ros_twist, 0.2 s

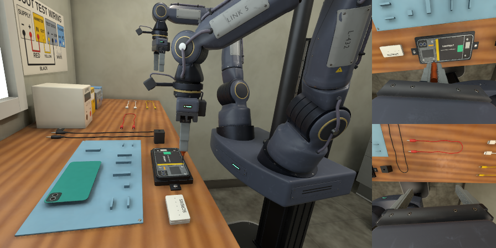R 362 -361 1070, 0 0 -100, 0 -100 0, 110. L 391 129 899, 0 0 -100, -29 -96 0, 14. Camera 550 571 1085, -33 -90 -27, -94 32 7

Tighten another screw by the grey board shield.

right_twist: {linear: {x: 0.000, y: 0.000, z: 0.000}, angular: {x: 0.00, y: 0.00, z: 0.00}}
right_gripper: {position: 0.110}
left_twist: {linear: {x: 0.002, y: 0.000, z: -0.001}, angular: {x: -0.02, y: -0.01, z: -0.12}}
left_gripper: {position: 0.000}
